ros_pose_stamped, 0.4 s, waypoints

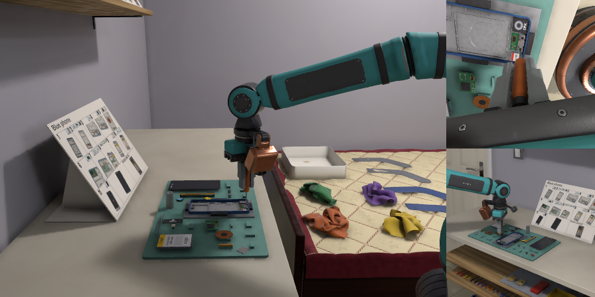R 558 -140 891, 0 0 -100, -88 -48 0, 15. Base. Camera 538 821 1274, 8 -95 -29, -100 -8 -1
pose: {position: {x: 0.5581, y: -0.1401, z: 0.8907}, orientation: {x: -0.859, y: 0.512, z: -0.002, w: 0.001}}
gripper: {position: 0.0149}
base: {forward: 0.0000, left: 0.0000, turn_left: 0.000}

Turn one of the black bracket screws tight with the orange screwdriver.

pose: {position: {x: 0.5590, y: -0.1401, z: 0.8856}, orientation: {x: -0.966, y: 0.259, z: 0.001, w: -0.001}}
gripper: {position: 0.0005}
base: {forward: 0.0000, left: -0.0005, turn_left: 0.000}
